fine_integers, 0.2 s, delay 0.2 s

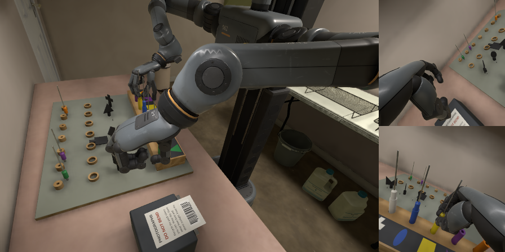R 465 -73 937, 24 28 -93, 97 -2 24, 2, tips 18 40 122, 24 57 123, 6 61 125, -14 43 57. L 570 352 1024, 0 0 -100, -96 28 0, 20, tips 17 -21 108, 26 -72 109, 6 -44 74, -13 -40 66. Base. Camera 621 606 1315, -40 -69 -60, -90 43 10
46495,-7283,93737,-21487,-21711,-5825,211,1842,4014,12207,2441,5675,12323,560,6075,12478,-1353,4255,5656,57036,35177,102354,-18781,25147,-20,1984,1710,-2135,10798,2623,-7167,10910,560,-4371,7445,-1310,-4011,6648,0,0,0

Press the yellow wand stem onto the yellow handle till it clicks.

46479,-7334,93725,-21508,-21764,-5760,2375,1685,2671,12314,2552,6900,12444,560,6913,12479,-1353,4105,6156,57063,35170,102333,-18782,25149,-17,2025,1715,-2077,10853,2641,-7213,10845,560,-4372,7456,-1316,-4010,6659,0,0,-3
